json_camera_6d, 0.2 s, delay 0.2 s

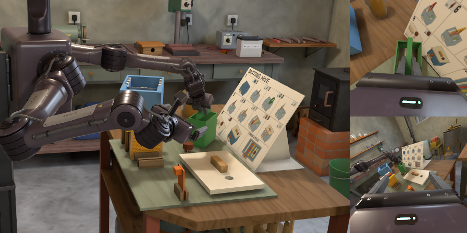R 26 7 1326, 38 -13 92, 82 50 -27, 110. L 123 -20 2129, 24 53 81, 90 18 -39, 15. Base. Camera 792, 5 -95 -31
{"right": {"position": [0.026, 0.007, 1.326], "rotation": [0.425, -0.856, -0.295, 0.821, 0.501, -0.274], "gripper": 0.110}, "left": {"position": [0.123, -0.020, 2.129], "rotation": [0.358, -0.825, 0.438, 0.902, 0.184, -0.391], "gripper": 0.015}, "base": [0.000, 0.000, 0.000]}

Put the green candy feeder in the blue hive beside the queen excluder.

{"right": {"position": [0.025, 0.007, 1.326], "rotation": [0.423, -0.857, -0.295, 0.821, 0.500, -0.274], "gripper": 0.110}, "left": {"position": [0.126, -0.081, 2.109], "rotation": [0.356, -0.827, 0.435, 0.902, 0.182, -0.391], "gripper": 0.000}, "base": [0.000, 0.000, 0.000]}
